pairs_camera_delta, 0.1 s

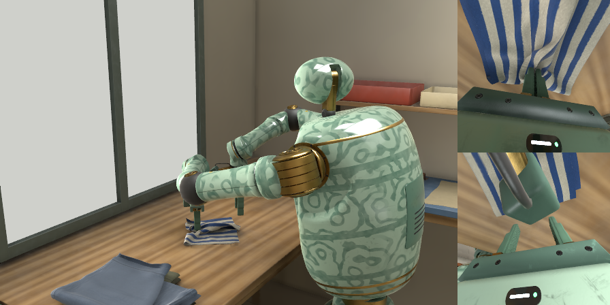R 36 192 1678, 0 97 25, -11 -25 96, 60. L -107 254 1672, 1 97 24, 9 24 -97, 2. Base. Camera 685, -1 -97 -25

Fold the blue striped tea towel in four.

R: position x=+0 y=+0 z=+0 | L: position x=-1 y=+1 z=+0 rotation rx=+0.0 ry=-0.1 rz=+0.3 grip=+2 | base forward=+0 left=+0 turn_left=+0.0
